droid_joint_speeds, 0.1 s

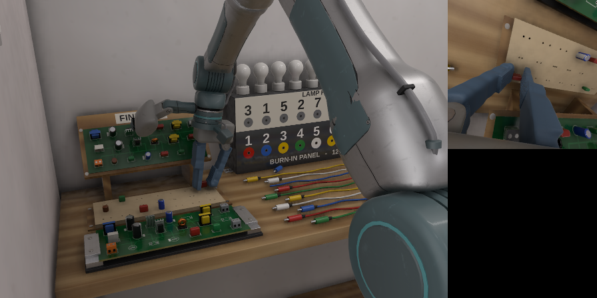R joints 18 39 90 12 52 -6, 622 -144 27, 5 16 -99, 33 93 17, 17. Torso joints 41. Base. Camera -98 347 398, 75 -58 -32, -62 -78 -3

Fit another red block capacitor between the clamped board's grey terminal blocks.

[-0.01, -0.28, 0.28, 0.00, 0.00, 0.01, 0.89, 0.000, 0.000, 0.000, 0.00]
